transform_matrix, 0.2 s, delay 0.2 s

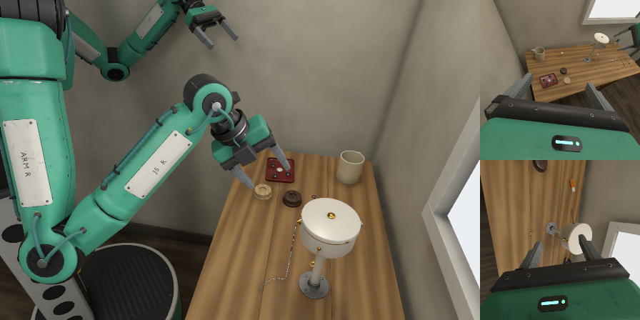R 393 -497 320, 49 -23 -84, 75 -39 54, 75. L 581 -10 444, 27 -78 -56, -94 -33 1, 110. Camera 70 -885 726, 44 67 -60, 84 -55 0
right matrix: 0.455 0.746 0.487 0.393 0.890 -0.394 -0.228 -0.497 0.021 0.537 -0.843 0.320; gripper: 0.075
left matrix: 0.193 -0.944 0.267 0.581 -0.527 -0.329 -0.784 -0.010 0.828 0.011 -0.561 0.444; gripper: 0.110

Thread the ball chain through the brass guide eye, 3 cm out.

right matrix: 0.781 0.452 0.431 0.378 0.573 -0.794 -0.205 -0.503 0.249 0.407 -0.879 0.255
left matrix: 0.192 -0.944 0.268 0.581 -0.526 -0.329 -0.784 -0.010 0.829 0.010 -0.560 0.443
